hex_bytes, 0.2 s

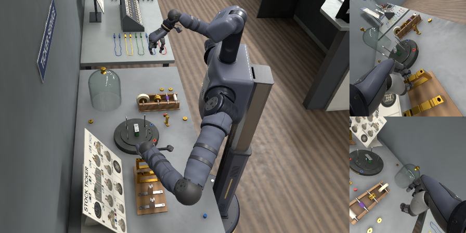R -29 979 1516, -1 100 0, -90 -1 -44, 23, tips 15 21 124, 15 73 125, 7 44 74, -10 40 66, -21 39 59. L -38 1211 933, 0 100 0, 17 0 -98, 9, tips 15 -34 124, 24 -58 125, 7 -58 126, -10 -40 58, -21 -40 53. Base. Camera 1311, 5 70 71, 100 -8 0

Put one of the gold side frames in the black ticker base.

800800800800800800C328008008008008008008008008008008008008008008007CB6E06C7800800800FFF800800800800800800800800800800800800800800800800800800
